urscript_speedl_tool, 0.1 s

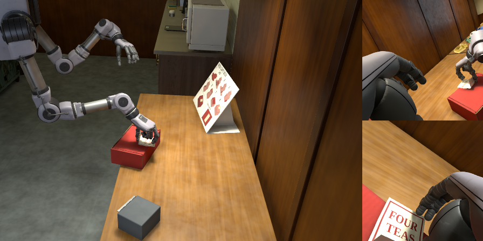R -112 878 1380, 5 100 -1, 98 -5 -20, 59, tips 15 -2 124, 23 71 125, 5 73 125, -11 40 66, -27 38 60. L -266 645 1769, 13 88 -46, -72 40 57, 78, tips 15 0 125, 25 -93 125, 5 -93 125, -15 -93 122, -38 -93 107. Base. Camera 1763, 2 49 87, 100 -5 0

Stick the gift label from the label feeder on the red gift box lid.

speedl(in_tool([0.006, -0.016, -0.003, 0.00, 0.00, 0.00]), a=5) # right
rq_move(107) # right
set_thumb([0.000, 0.000, 0.000]) # right
set_index([-0.001, -0.013, 0.000]) # right
set_middle([0.000, -0.016, 0.000]) # right
set_ring([0.000, 0.000, 0.000]) # right
set_little([0.000, 0.000, 0.000]) # right
speedl(in_tool([0.000, 0.000, 0.000, 0.00, 0.00, 0.00]), a=5) # left
rq_move(49) # left
set_thumb([0.000, 0.000, 0.000]) # left
set_index([0.000, 0.000, 0.000]) # left
set_middle([0.000, 0.000, 0.000]) # left
set_ring([0.000, 0.000, 0.000]) # left
set_little([0.000, 0.000, 0.000]) # left
set_base([0.000, 0.000, 0.00])
